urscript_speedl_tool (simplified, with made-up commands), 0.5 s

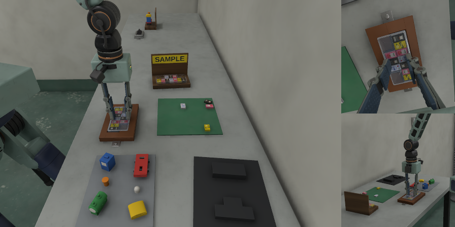R -155 428 576, 0 100 0, -100 0 -3, 36. Camera 1272, 0 60 80, 100 0 0

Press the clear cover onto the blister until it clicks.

speedl(in_tool([0.001, 0.002, -0.067, 0.00, 0.00, 0.00]), a=5)
rq_move(189)
